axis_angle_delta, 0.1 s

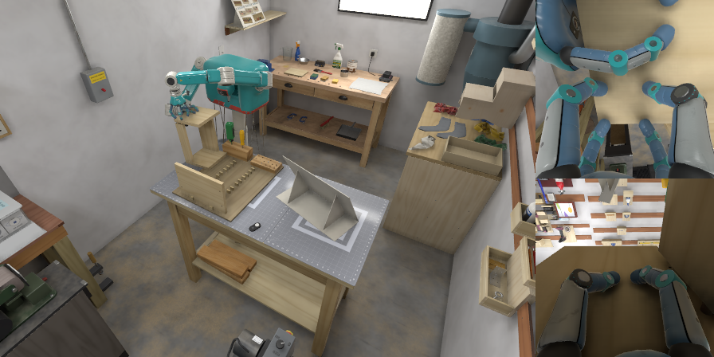R 445 61 1267, -13 98 12, -69 -18 70, 21, tips 0 -17 121, 18 0 122, 0 18 122, -18 0 122. L 535 37 1285, -1 8 -100, -76 65 6, 56, tips 0 35 123, 34 0 123, 0 -35 123, -34 0 123. Base. Camera 1525 1389 2123, -62 -46 -63, -59 81 0

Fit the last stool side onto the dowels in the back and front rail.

right position: 0.0 0.0 -0.4; rotation: 0.23 -0.97 -0.07 0.5; gripper: 0.6; thumb: 0.0 2.6 -1.8; index: -4.0 0.2 -3.6; middle: -0.1 -4.1 -3.9; ring: 4.0 0.2 -3.7
left position: 0.1 0.1 -0.6; rotation: 0.73 0.56 -0.39 0.1; gripper: 5.6; thumb: 0.0 0.0 0.0; index: 0.0 0.0 0.0; middle: 0.0 0.0 -0.1; ring: 0.0 0.0 0.0
base: 0.0 0.0 0.0
